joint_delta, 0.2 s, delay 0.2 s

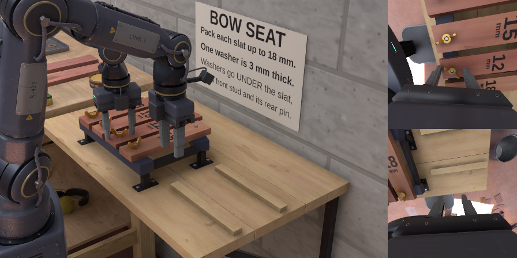R joints -23 9 -22 109 -19 64 10, 387 -251 172, 0 0 -100, 0 -100 0, 45. L joints -57 38 -28 104 0 53 111, 383 -3 107, -1 0 -100, 98 -19 -1, 53. Torso joints 519. Base. Camera -152 -1135 735, 50 74 -45, 83 -56 -1

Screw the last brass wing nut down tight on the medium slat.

L403541361503618505931460 B500500500
